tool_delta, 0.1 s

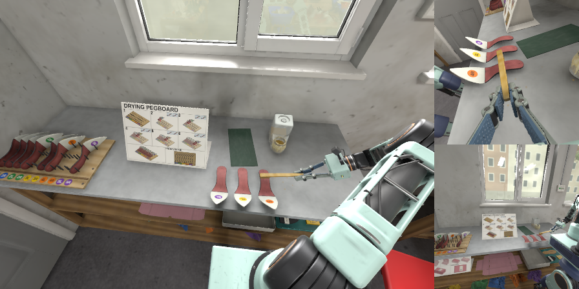R 367 690 419, -82 56 5, 6 0 100, 13. Base. Head 6 49. Camera 762, 0 75 66, 100 0 0

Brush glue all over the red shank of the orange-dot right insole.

R497498502499501499496 B500500500 E499500
